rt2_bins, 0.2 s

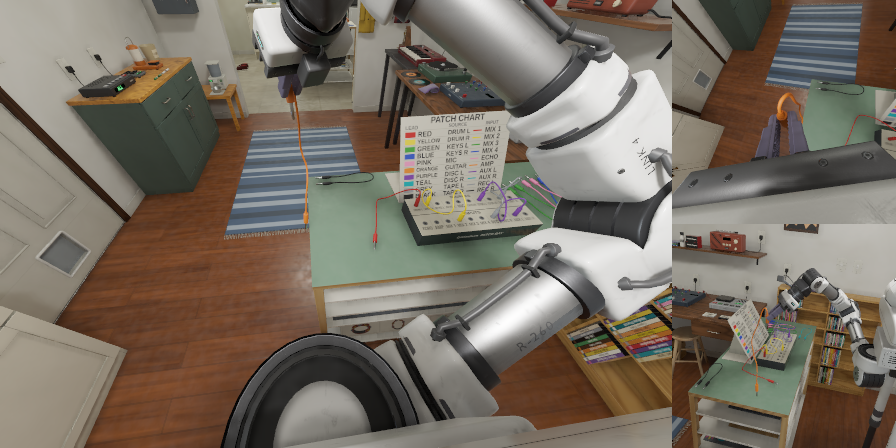R 668 15 1231, 65 29 -71, 40 -91 0, 12. Base. Camera 248 -10 1357, 66 -8 -75, -12 -99 0

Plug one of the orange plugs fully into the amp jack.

0 128 128 128 128 128 128 255 128 128 128
